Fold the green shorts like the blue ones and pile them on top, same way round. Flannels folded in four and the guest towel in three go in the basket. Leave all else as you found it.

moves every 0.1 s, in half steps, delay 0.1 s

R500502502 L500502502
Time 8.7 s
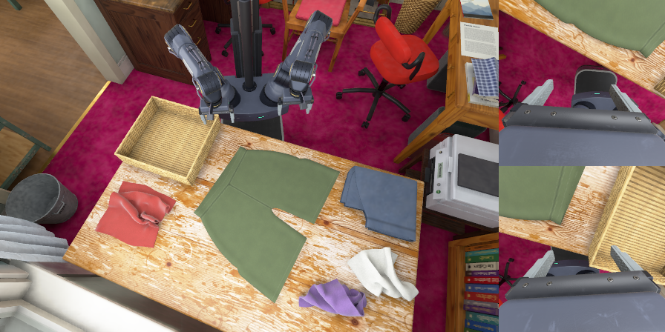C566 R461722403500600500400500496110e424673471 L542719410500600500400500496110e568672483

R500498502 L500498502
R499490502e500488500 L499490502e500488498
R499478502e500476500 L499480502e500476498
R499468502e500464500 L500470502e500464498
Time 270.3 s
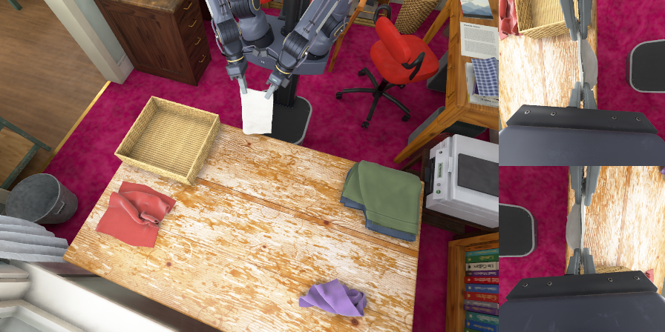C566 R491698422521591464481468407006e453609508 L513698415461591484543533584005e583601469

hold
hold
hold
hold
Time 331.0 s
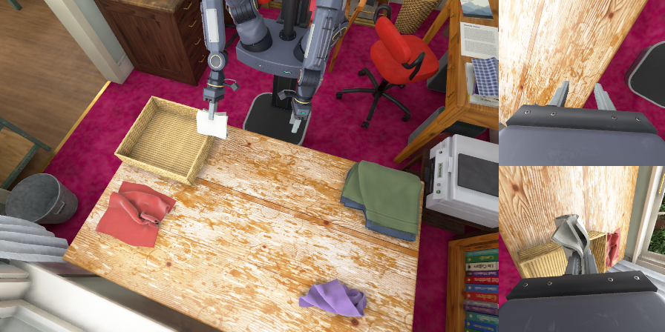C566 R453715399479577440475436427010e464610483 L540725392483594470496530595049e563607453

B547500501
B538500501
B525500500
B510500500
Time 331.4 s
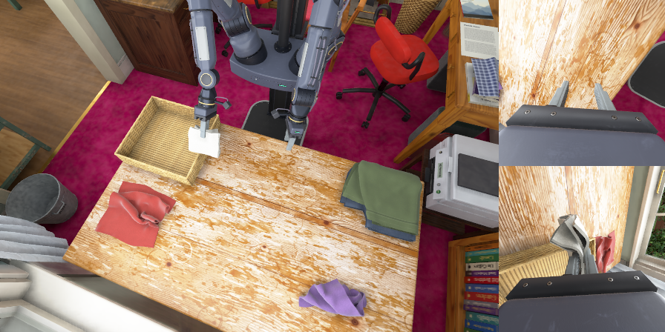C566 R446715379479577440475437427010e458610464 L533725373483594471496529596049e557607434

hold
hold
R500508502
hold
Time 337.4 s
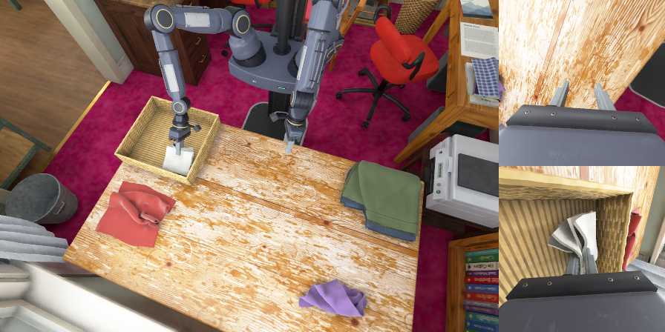C566 R410752380479578441474438426010e415645463 L532725371483594470496529596049e556607432

R509512518492500502500e481518521
R508510516492500502500e482516519
R508510516492500502500e484516518
R508508515492500502500e487512516
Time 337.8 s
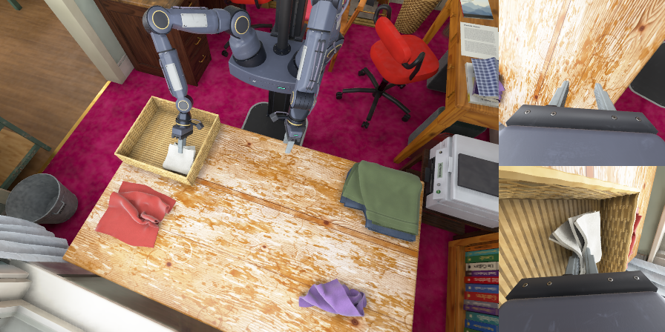C566 R411754384478575438475434429010e411650467 L532725370483594470496529596049e556607432

Re492506510
hold
hold
hold
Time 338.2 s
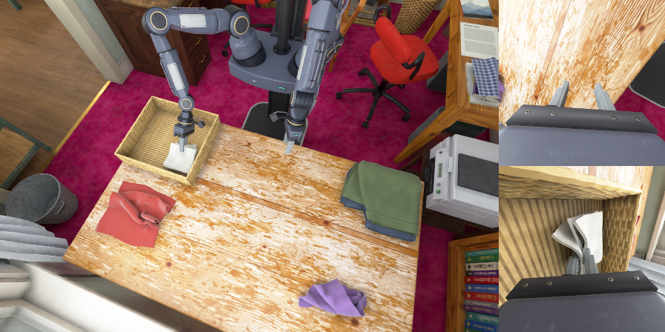C566 R412755386477573436475432431010e409652469 L532725370483594470496529596049e556607432

hold
hold
R502496500
R501494498
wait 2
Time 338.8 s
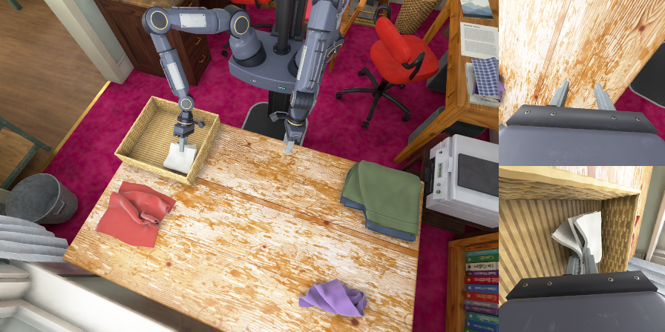C566 R412755385477573436475432431010e410651469 L532725370483594470496529596049e556607432

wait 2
R502502500
R501506498497498503500
R500510498
R500512498e504502491
R499510496
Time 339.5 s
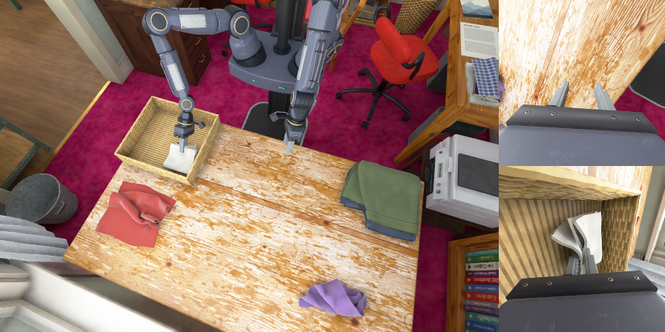C566 R412756385477573435476431431010e409653469 L532725370483594470496529596049e556607432

R499510496497500503500
R499510496e502504493
R499510496e505502488
R501510496498500500500e505502488
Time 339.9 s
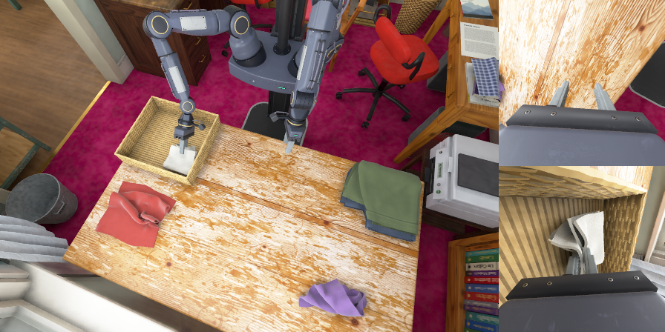C566 R412758384477572434477430432010e410654467 L532725371483594470496529596049e556607432

R499512496e502508491
R499512494498500500500
R500500502
hold
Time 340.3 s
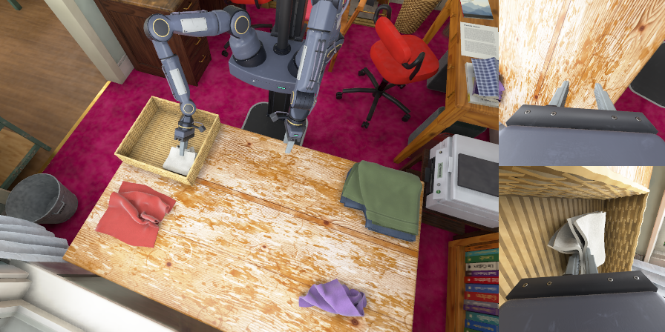C566 R411760382477571433477429433010e410655465 L533725371483594470496529596049e556607432

hold
hold
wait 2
R500502500498500500520
R499496496500500500500
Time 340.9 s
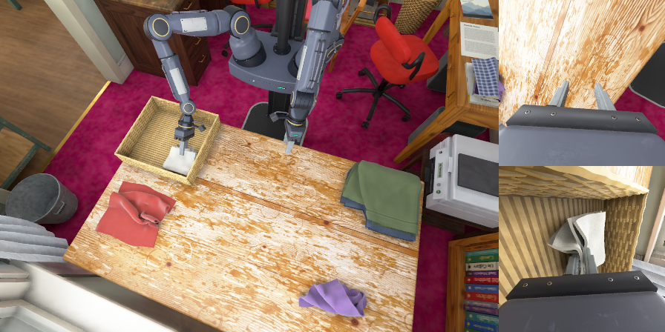C566 R411759383477571433477429433010e410655465 L532725370483594470496529596049e556607432

R498492490
R498492492
hold
hold
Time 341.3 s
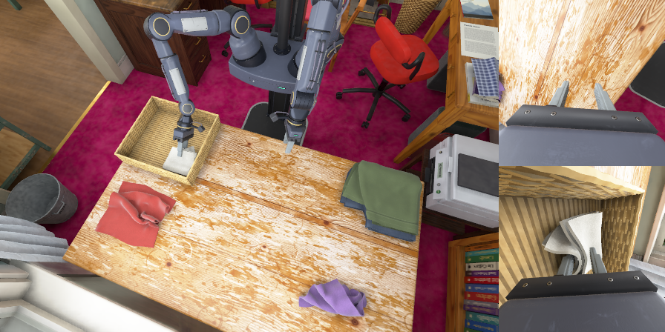C566 R411758382477571434477430433030e411653464 L532725370483594470496529596049e556607432

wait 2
R503500503
R503500505500500500503
R504500507
R504500509
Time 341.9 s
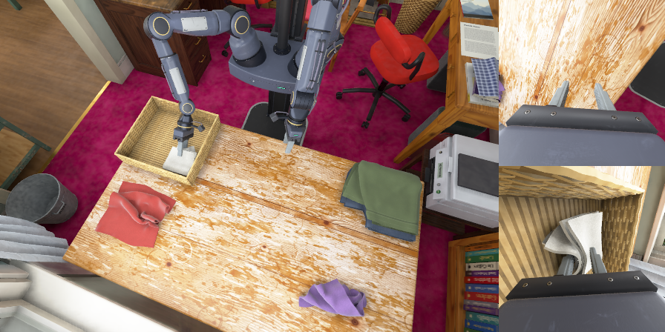C566 R411758382477571434477430433031e411653465 L532725370483594470496529596049e556607432

R504500509
R504500507
R504500507
R504498509
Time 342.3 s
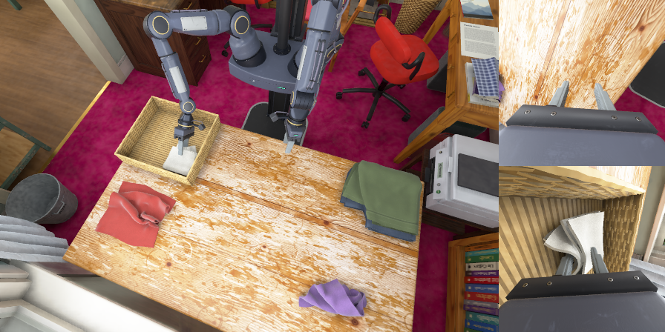C566 R412758384477571434477430433033e411653466 L532725370483594470496529596049e556607432

R504498509
R504498509
R504498509
R505498511500500500503
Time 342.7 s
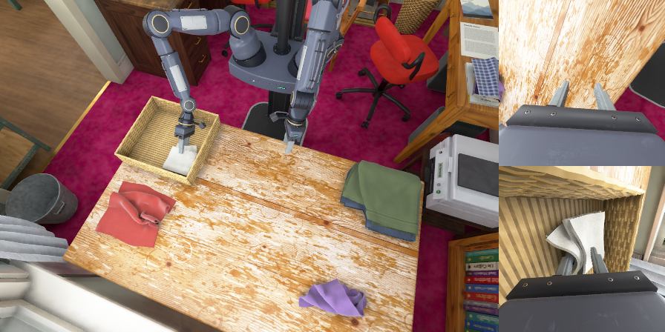C566 R412757385477571434477430433033e410652467 L532725370483594470496529596049e556607432

R505498511
R505496511
R504496509
R505496511
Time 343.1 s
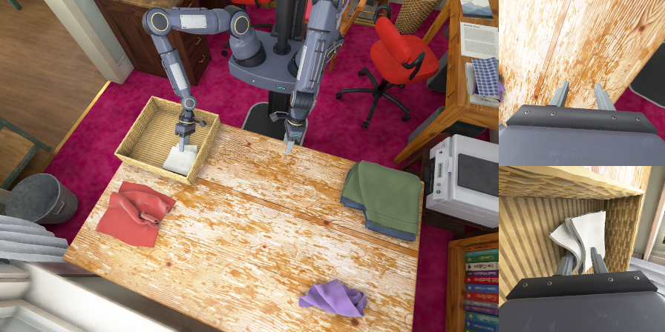C566 R413756388477571434477430433036e410651468 L532725370483594470496529596049e556607432

R505494511
R505494511502500500500
R504492509504500499500
R506490509506500499500
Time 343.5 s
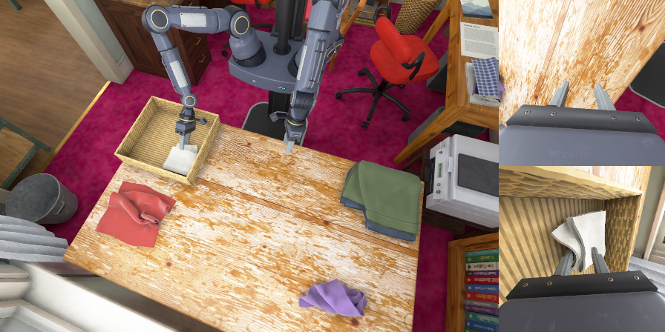C566 R413755390477572434476431432036e410649469 L532725371483594470496529596049e556607432

R507486511506502499503
R505484511506502499500
R505482511507500496500
R505482511507500496504e521462501
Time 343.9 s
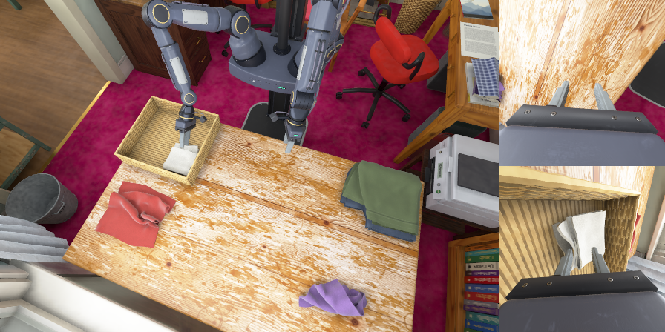C566 R414752391477575438475434429036e413644468 L532725370483594470496529596049e556607432

R505478511508500498500e523462500
R505480511508500498500e524462498
R503486505e518472498
Re510488498
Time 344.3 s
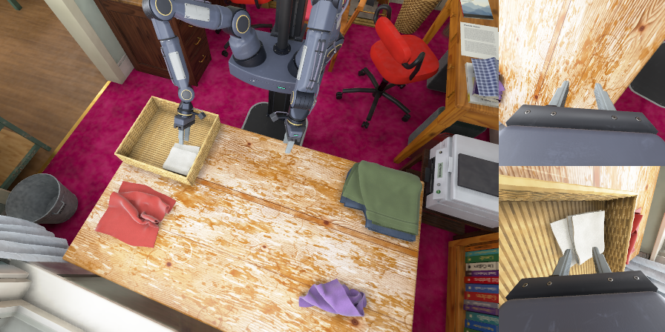C566 R415747393479579442474438426040e418635468 L533725370483594470496529596049e556607432

hold
hold
R484500508494486501500
R465500515490472502497
R453502520490466501500
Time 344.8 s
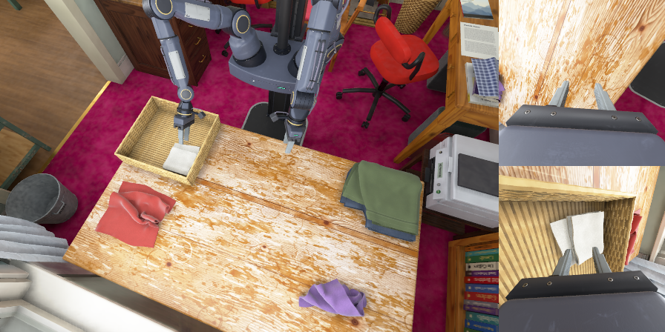C566 R414747394481578440477437426040e416636471 L533725370483594471496529596049e556607432

R461500516490466501500
R464500511488466501500
R467502508488468501497
R467504506488468501500e462578580
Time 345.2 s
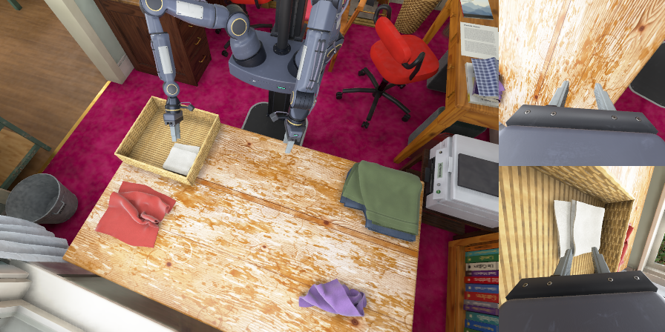C566 R405747396497573432496432427037e405646488 L532725371483594470496529596049e556607432

R472506503488466501500e468592576
R473512501489466499500e475606564
R477518500489466497500e484614550
R479528499489466497500e493618531 Le499500502
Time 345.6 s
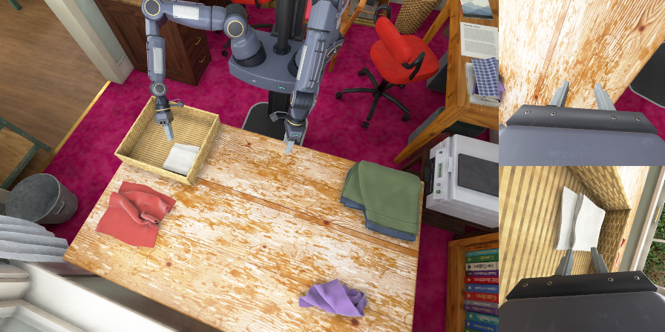C566 R399748397515567427513426434034e398665504 L532725371483594470496529596049e556607432

R483532496489468497497e501612510
R486536493489468497500e508610490
R490538494491468498497e520626482
R495526497496480499500e519590485
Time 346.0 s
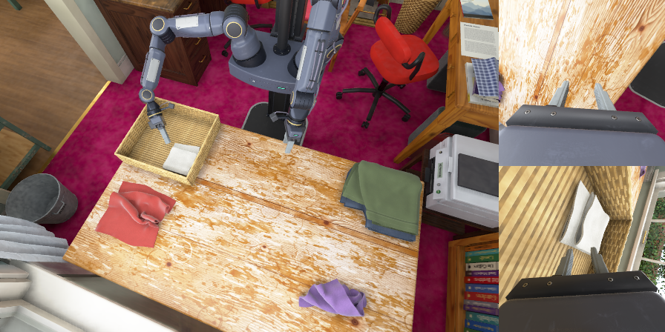C566 R394755396534561428526421445031e397690507 L532725371483594470496529596049e556607432

R499514502
hold
hold
hold
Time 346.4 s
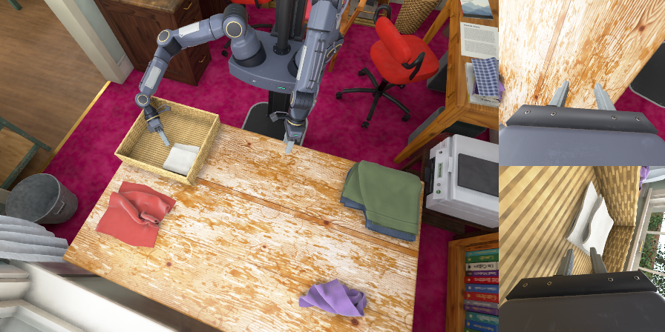C566 R393758396541559430530419449031e400702505 L532725371483594470496529596049e556607432

hold
R508502498
R511504495
R511504493
R510504491498500499500
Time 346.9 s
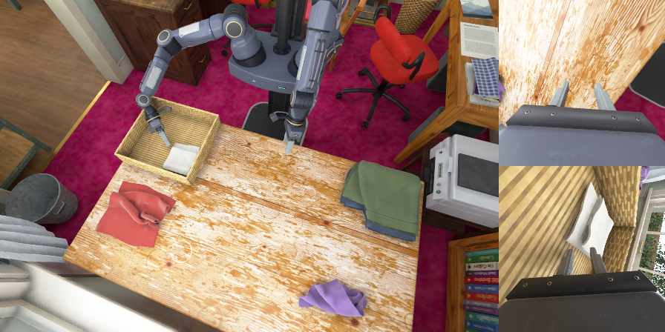C566 R394759395541559430530419449031e400702505 L532725371483594470496529596049e556607432

R511504493
R509502494500500500500
R509502494
R509502494
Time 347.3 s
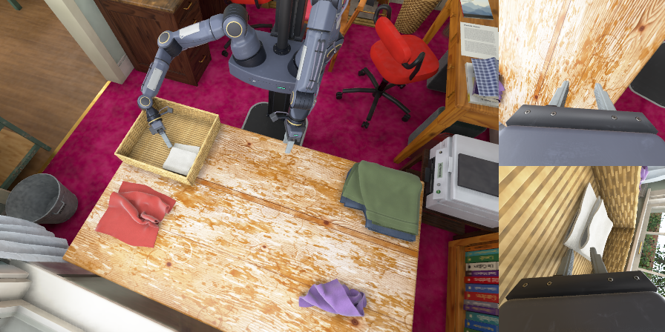C566 R396759393541558430529419450031e400703504 L532725371483594470496529596049e556607432

R509502494
R507500494500500500497
R507500494
R505500495
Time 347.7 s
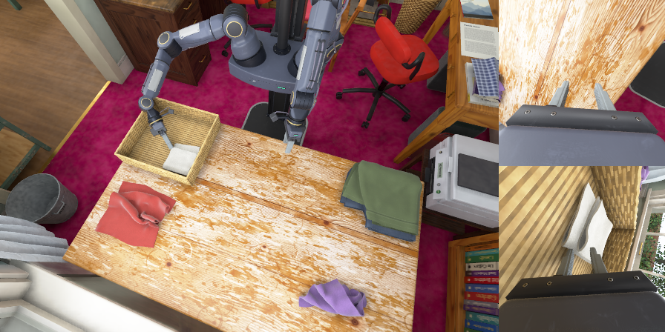C566 R397760392541559430530419449031e400703503 L532725371483594470496529596049e556607432

R507500494
R505500495500500500496
R505500495
R505500495
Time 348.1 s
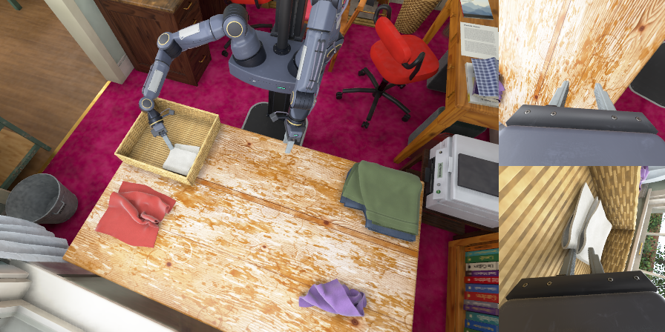C566 R398759390541559430529419449024e400703501 L532725371483594470496529596049e556607432

R507500494
R507500494500500500495
R505500497
R505500497498500500496
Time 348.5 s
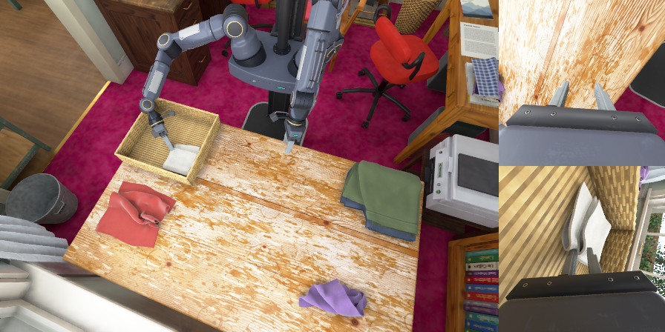C566 R399759389541559430529419449019e400703501 L532725371483594470496529596049e556607432

R505500495
hold
R503500497
hold
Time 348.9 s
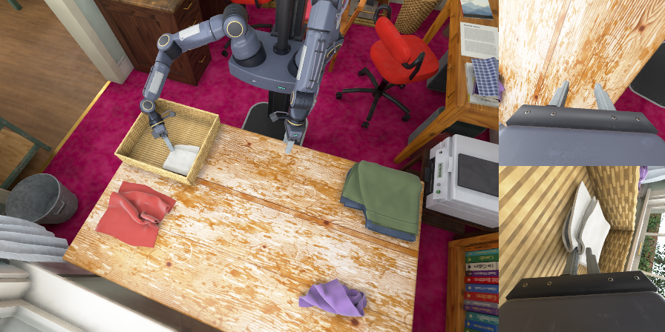C566 R399759388541558430529419450015e400703500 L532725371483594470496529596049e556607432

hold
R502500501
R502500501500500500493
R501502504500500500493
R499506504500500500493
hold
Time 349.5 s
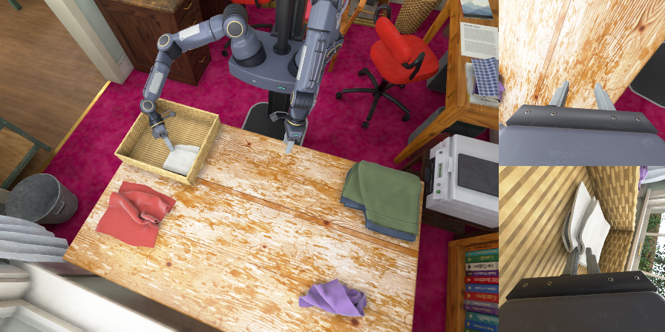C566 R399760388541558430529419450015e400704500 L532725371483594470496529596049e556607432

R502502501500500502495
hold
hold
hold
